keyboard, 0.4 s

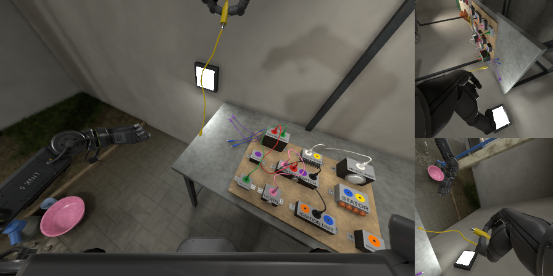R 34 52 350, 6 85 52, -97 -7 23, 1, tips 15 29 90, 15 48 91, 5 38 52, -8 37 47, -18 35 43. L -259 400 363, 14 50 86, -99 0 16, 32, tips 12 -9 91, 13 -70 92, 5 -37 62, -8 -34 56, -18 -33 49. Base. Head 0 50. Camera 621, 0 77 64, 100 0 0

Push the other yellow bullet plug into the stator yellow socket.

R> d25 r19 w2 i10 q13 x1
